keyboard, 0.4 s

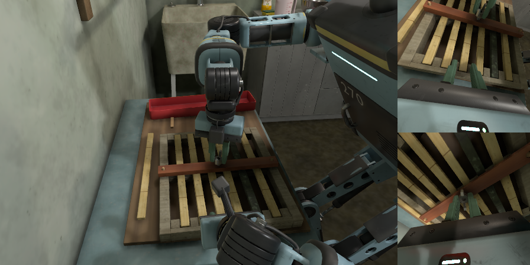R 46 460 549, 0 100 1, 96 0 -26, 20. L 45 485 380, -9 64 77, 99 0 12, 31. Base. Camera 539, -1 57 82, 100 1 0

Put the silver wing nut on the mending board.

R> r7 x20
